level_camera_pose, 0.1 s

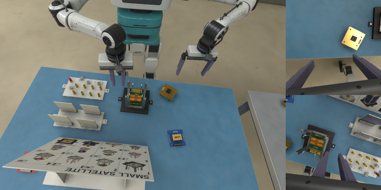R -66 590 414, 0 100 0, -100 0 -9, 31. L 307 614 518, 0 100 0, -100 0 -2, 128. Base. Camera 1603, 7 86 51, 100 -8 0
R483647353500600500400500491031 L577654379500600500400500498128 B500500500

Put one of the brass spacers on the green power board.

R472653354500600501401500484024
